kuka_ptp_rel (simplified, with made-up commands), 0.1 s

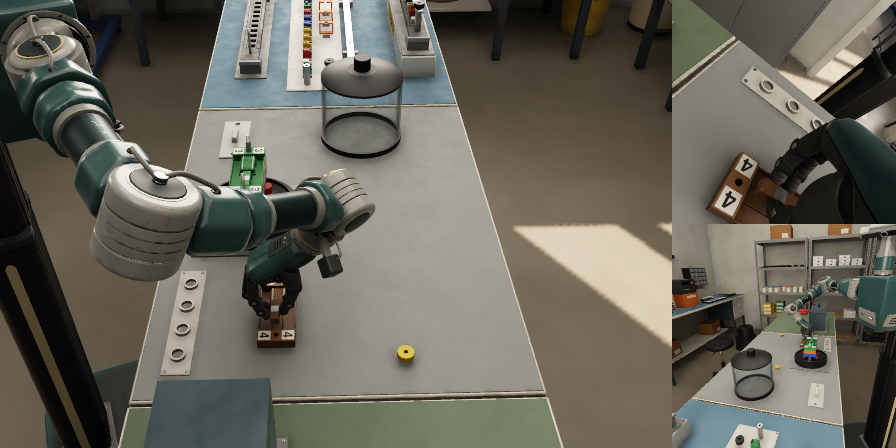R joints 96 82 -122 108 -72 92 42, 287 -366 38, 0 0 -100, -94 35 0, 9, tips 15 36 124, 23 60 125, 6 60 125, -10 43 55, -22 42 51. Torso joints 737. Base. Camera 106 -1089 832, 28 71 -65, 93 -37 0

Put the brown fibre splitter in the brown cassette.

PTP_REL {A1 -0.78, A2 -0.73, A3 -0.23, A4 -0.70, A5 -0.13, A6 -0.55, A7 -0.73}
GRIP(0.0)
